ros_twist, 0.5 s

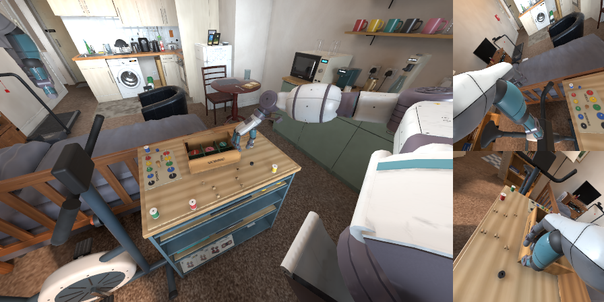R 536 -573 131, 1 0 -100, 56 83 1, 24, tips 21 36 154, 34 81 155, 9 80 155. L 831 -41 492, 0 0 -100, -100 0 0, 119, tips 22 14 152, 30 -130 154, 6 -130 154. Camera 179 -62 620, 52 -56 -64, -73 -68 0

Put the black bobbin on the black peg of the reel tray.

right_twist: {linear: {x: -0.071, y: -0.069, z: -0.113}, angular: {x: 0.00, y: -0.01, z: 0.21}}
right_gripper: {position: 0.024}
right_thumb: {thumb_x: 0.000, thumb_y: 0.000, thumb_z: 0.000}
right_index: {index_x: 0.000, index_y: 0.000, index_z: 0.000}
right_middle: {middle_x: 0.000, middle_y: 0.000, middle_z: 0.000}
left_twist: {linear: {x: 0.000, y: 0.000, z: 0.000}, angular: {x: 0.00, y: 0.00, z: 0.00}}
left_gripper: {position: 0.119}
left_thumb: {thumb_x: 0.000, thumb_y: 0.000, thumb_z: 0.000}
left_index: {index_x: 0.000, index_y: 0.000, index_z: 0.000}
left_middle: {middle_x: 0.000, middle_y: 0.000, middle_z: 0.000}
